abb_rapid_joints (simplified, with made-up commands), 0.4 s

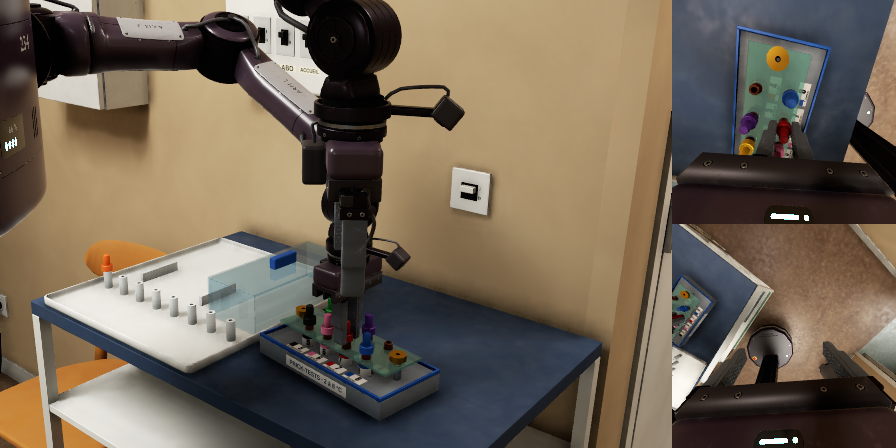R joints 136 32 -131 99 -72 35 148, 505 -200 355, 0 0 -100, 0 -100 0, 110. L joints 89 30 -117 79 -63 5 97, 535 188 85, 0 0 -100, -69 -72 0, 20. Torso joints 891. Base. Camera 452 -897 620, 6 95 -31, 100 -5 2
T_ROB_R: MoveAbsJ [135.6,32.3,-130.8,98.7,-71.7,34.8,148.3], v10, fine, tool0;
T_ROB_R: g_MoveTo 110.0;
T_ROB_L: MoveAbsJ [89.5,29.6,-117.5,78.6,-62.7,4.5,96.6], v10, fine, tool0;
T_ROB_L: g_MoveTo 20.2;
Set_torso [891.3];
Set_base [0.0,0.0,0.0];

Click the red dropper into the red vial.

T_ROB_R: MoveAbsJ [135.3,31.9,-130.9,98.0,-71.6,35.0,148.0], v10, fine, tool0;
T_ROB_L: MoveAbsJ [87.7,28.6,-117.8,76.3,-61.4,4.4,95.7], v30, fine, tool0;
T_ROB_L: g_MoveTo 0.2;
Set_base [-0.1,0.0,0.0];
